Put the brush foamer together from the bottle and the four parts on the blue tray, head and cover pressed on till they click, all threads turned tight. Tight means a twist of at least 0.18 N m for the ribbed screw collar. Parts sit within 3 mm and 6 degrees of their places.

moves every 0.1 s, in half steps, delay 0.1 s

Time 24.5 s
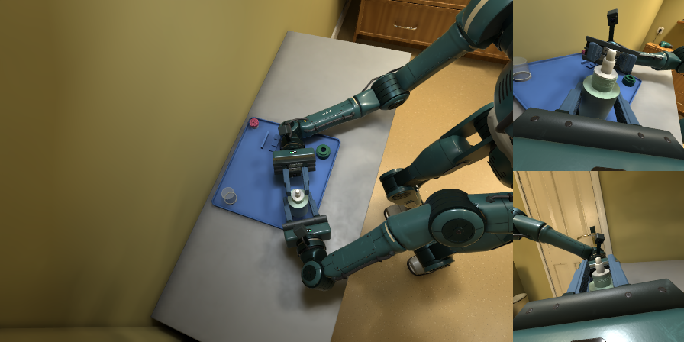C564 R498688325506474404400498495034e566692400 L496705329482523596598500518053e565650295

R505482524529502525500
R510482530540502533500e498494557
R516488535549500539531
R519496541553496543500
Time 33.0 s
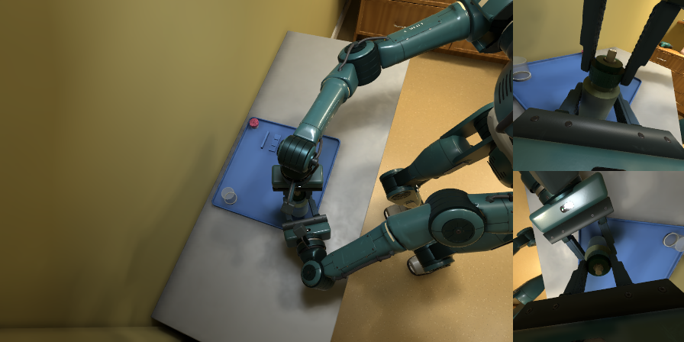C564 R497694327500600500401500515041e537650389 L496705329482523596598499518053e565650295

R497502500497612497500
R497502500497610497500
R497502500499610499500
R497502500499610499500e508518491
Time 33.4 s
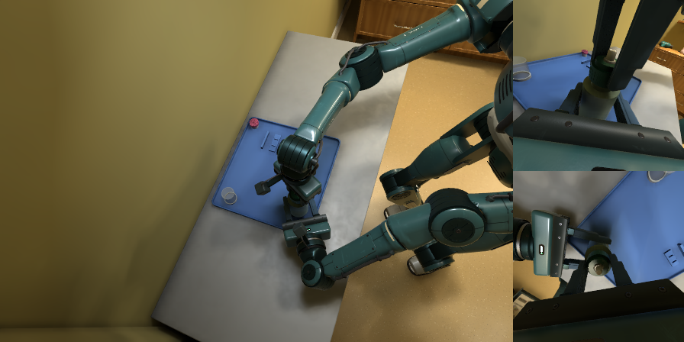C564 R497694327499600500446499584041e538653388 L496705329482523596598499518053e565650295

R497500500497610497500
R497500500496610499500
R497502500497610500500e503506500
R497502500497610500500 L500502497
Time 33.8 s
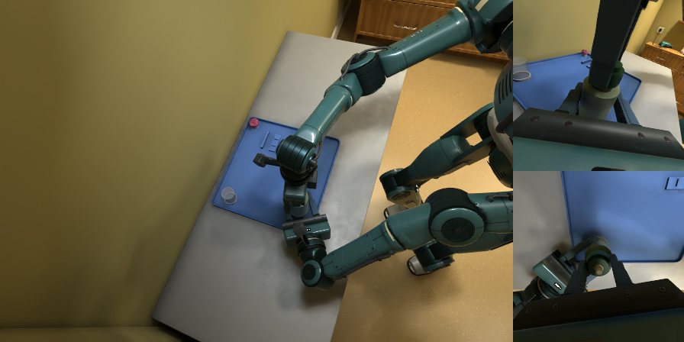C564 R497694327500600501526499597041e540656386 L496705329482523596598500518053e565650296

R497502500497610500500e499500504
R497502500497610500500
R497500500497610500500
R497500500499606501500
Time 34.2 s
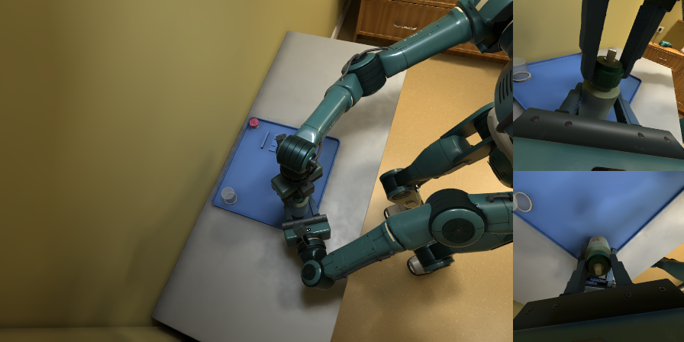C564 R497694327501600501589499545041e540656385 L496705329482523596598500518053e565650295

R497500500499596501500
R497500500499574501500
R497500500499548501500
R497500500500522503500
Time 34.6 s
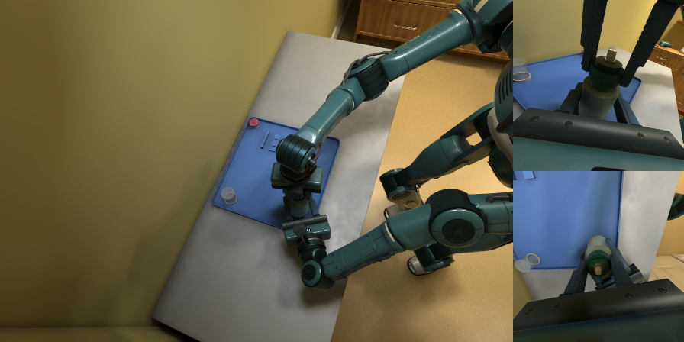C564 R497694327501600500597499477041e541658384 L496705329482523596598500518053e565650295

R497500500500506503500
hold
hold
R496500501500500503511
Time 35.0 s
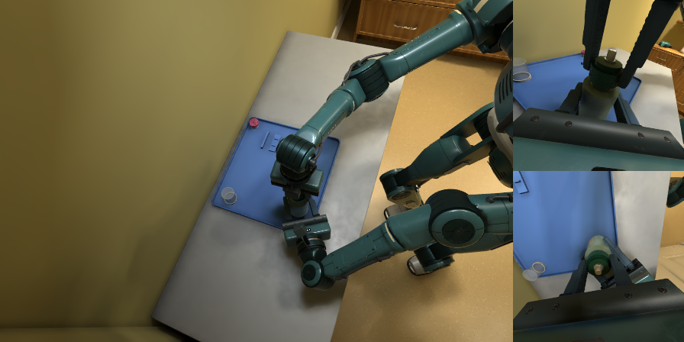C564 R497694327501600500594499467041e542659384 L496705329482522596598500518053e566651295

hold
hold
hold
R501500499500486500500
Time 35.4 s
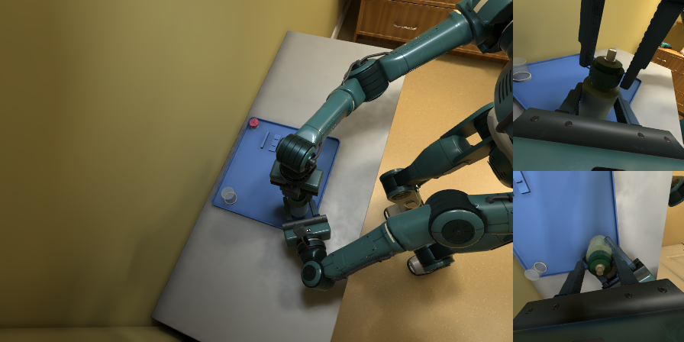C564 R497694327500600500594500467052e541659384 L496705329482522596598500518053e566651295

R501500499500464500500
R499500499500438500500
R499500499501412501500
R500500500500396503500
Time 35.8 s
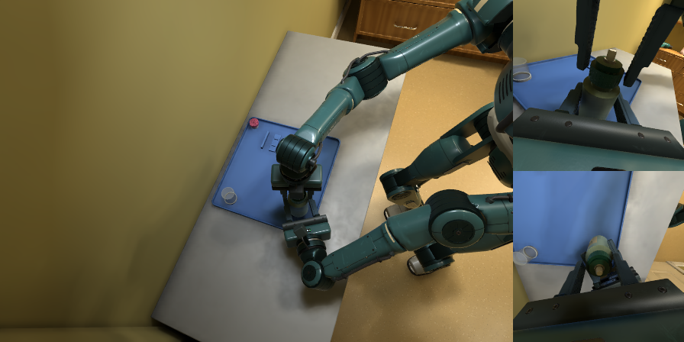C564 R497694327500600500600500502052e541658385 L496705329482522596598500518053e566651295

R500500500499390501500
R499500499500390500500
R500500500501390501500
R500500500501388501500
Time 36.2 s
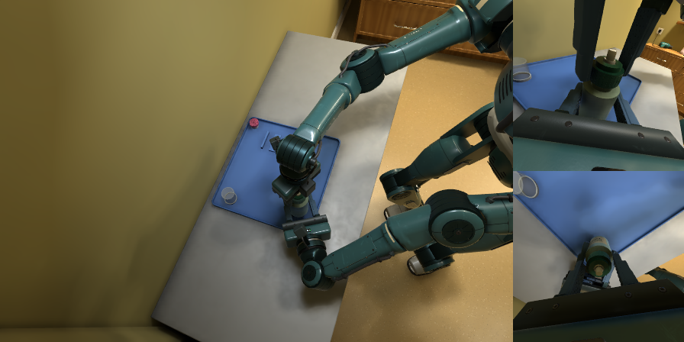C564 R497694327500600500566500575052e539654387 L496705329482522596598500518053e566651295

R500500500501388501500e496490504
R500500500500390500500
R500500497499390501500
R499500499499390501500
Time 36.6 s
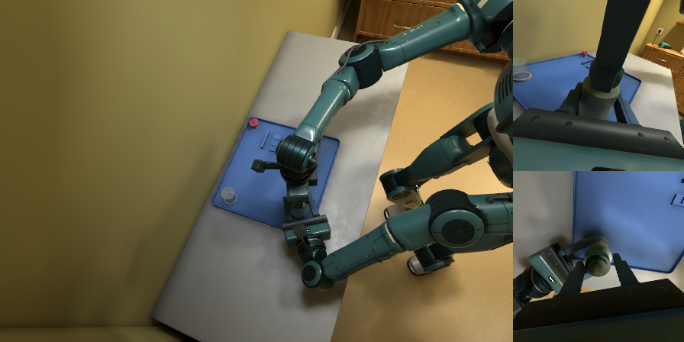C564 R497694327500600500488500599052e538651388 L496705329482522596598500518053e566651295

R500502500501390501500
R500500500501390501500
R501500499500390500500
R500500500500390500500e499496501
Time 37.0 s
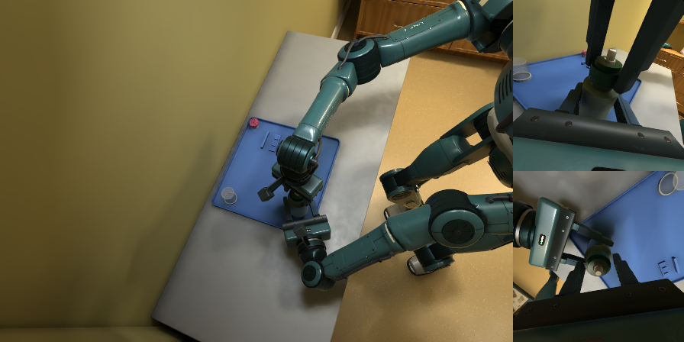C564 R497694327500600500418500557052e537648389 L496705329482522596598500518053e566651295

R500500500500390503500
R501502499500388503500
R500500500500390500500
R500500500500390500500
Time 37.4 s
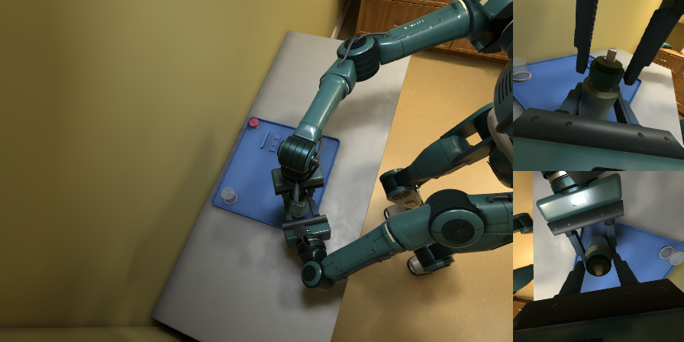C564 R497694327500600500403500476052e536647390 L496705329482522596598500518053e565651295

R500500500500390500500
R500500500501390501500
R500500500501390501500
R500500500500402500500
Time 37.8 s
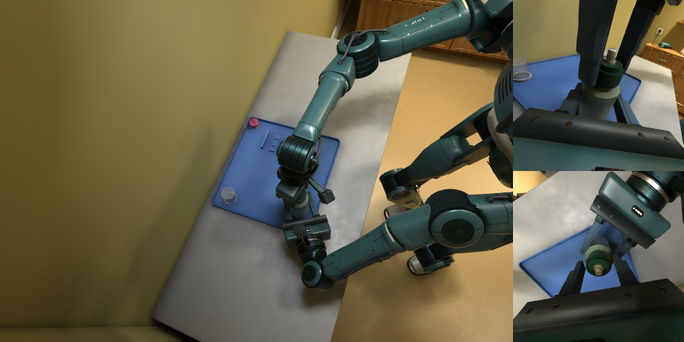C564 R497694327500600500453500412052e535644391 L496705329482522596598500518053e565651295

R500500500500426500500
R500500500500454500481
R500500500500480500500
hold
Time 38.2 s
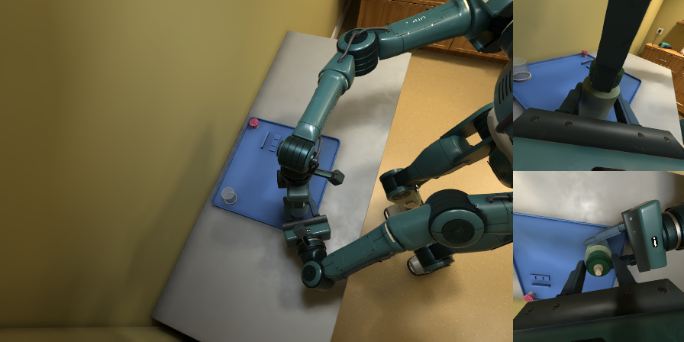C564 R497694327500600500500500400043e535643391 L496705329482522596598500518053e565651295

hold
hold
hold
R500502500500512500500
R500502500500534500500
